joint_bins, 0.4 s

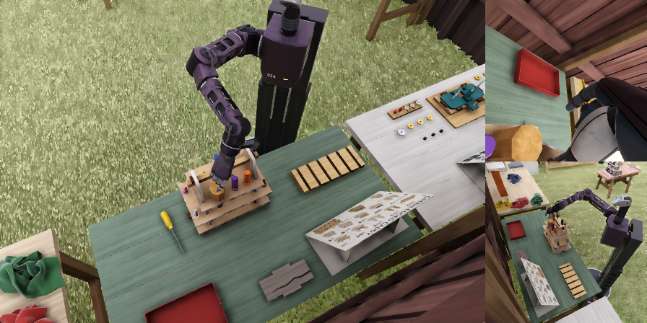R joints 112 16 -116 77 73 -64 54, 641 -52 364, 9 -28 -95, 99 15 5, 46, tips 13 0 104, 13 79 105, 5 36 62, -8 34 55, -18 33 50. Torso joints 782. Base. Camera 1057 163 1300, -47 -16 -87, -34 94 1

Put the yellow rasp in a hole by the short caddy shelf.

127 127 128 127 128 128 127 145 128 128 128 128 128 128 128 128 128 128 128 128 128 128 128 128 128 128 128
